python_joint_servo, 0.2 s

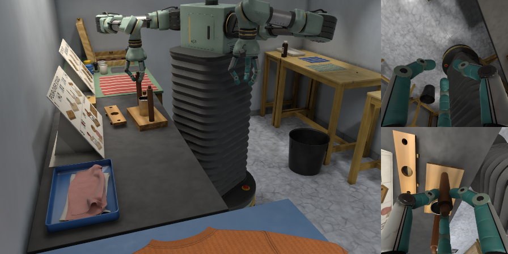R joints 88 40 -86 128 -127 113 94, 381 -148 178, 0 0 -100, -73 68 1, 19, tips 0 -18 146, 17 9 146, -14 8 146. L joints 118 82 -100 123 -123 127 -39, 337 415 270, 0 0 -100, 81 -58 0, 36, tips 0 26 147, 23 -14 147, -22 -13 147. Torso joints 367. Base. Camera 1297 1033 607, -67 -62 -42, -68 74 -1
right.servo_j([1.536, 0.692, -1.508, 2.235, -2.214, 1.975, 1.644])
right.gripper.move(0.019)
right.move_thumb(0.000, -0.018, 0.146)
right.move_index(0.017, 0.009, 0.146)
right.move_middle(-0.014, 0.008, 0.146)
left.servo_j([2.055, 1.431, -1.754, 2.154, -2.144, 2.225, -0.673])
left.gripper.move(0.036)
left.move_thumb(0.000, 0.026, 0.147)
left.move_index(0.023, -0.014, 0.147)
left.move_middle(-0.022, -0.013, 0.147)
torso.move(0.367)
base.move(0.000, 0.000, 0.000)

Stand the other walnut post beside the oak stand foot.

right.servo_j([1.520, 0.691, -1.517, 2.236, -2.229, 1.966, 1.650])
right.gripper.move(0.005)
right.move_thumb(0.000, -0.007, 0.141)
right.move_index(0.002, 0.001, 0.139)
right.move_middle(0.000, 0.000, 0.138)
